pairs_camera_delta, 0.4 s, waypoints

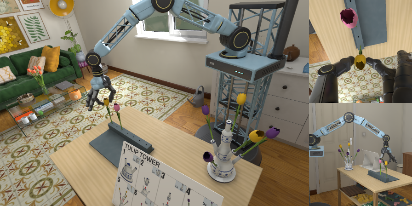R -307 -12 1075, 9 85 52, -84 35 -42, 29, tips 0 -28 175, 30 109 170, 0 24 177, -30 108 169. Base. Camera 776, -11 -83 -54

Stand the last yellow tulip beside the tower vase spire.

position x=+0 y=-9 z=-6 grip=-15 thumb thumb_x=+0 thumb_y=+14 thumb_z=-4 index index_x=+0 index_y=-5 index_z=+3 middle middle_x=+0 middle_y=-22 middle_z=-8 ring ring_x=+0 ring_y=-13 ring_z=+7
